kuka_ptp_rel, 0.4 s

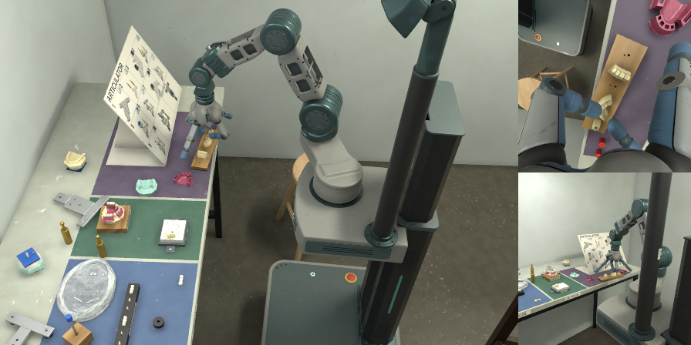R joints 68 -58 22 112 0 46 18, 479 -215 38, 0 0 -100, 88 -47 -1, 18, tips 0 -18 128, 124 0 139, 0 19 128, -124 0 138. Torso joints 582. Base. Camera 191 1115 1221, 6 -71 -70, -99 -10 2

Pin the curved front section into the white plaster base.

PTP_REL {A1 2.77, A2 -3.32, A3 2.27, A4 -1.64, A5 -0.01, A6 -0.61, A7 0.56}
GRIP(18.3)
